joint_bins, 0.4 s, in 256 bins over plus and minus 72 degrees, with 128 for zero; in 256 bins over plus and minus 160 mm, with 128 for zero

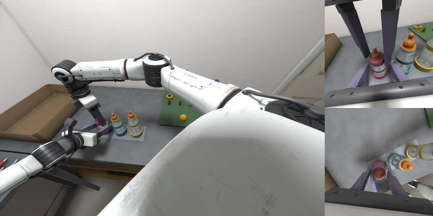R joints 87 12 -90 56 -93 88 -49, 590 -94 100, 1 0 -100, -100 -5 -1, 62. L joints 77 20 -106 84 -140 18 -134, 588 -94 51, 49 -66 -57, -81 -59 0, 72. Torso joints 380. Base. Head -47 45. Camera 125 -59 531, 48 -51 -71, -73 -68 0

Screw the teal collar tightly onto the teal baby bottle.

130 129 129 129 129 131 129 132 129 133 129 135 127 131 129 143 128 128 128 128 128 128
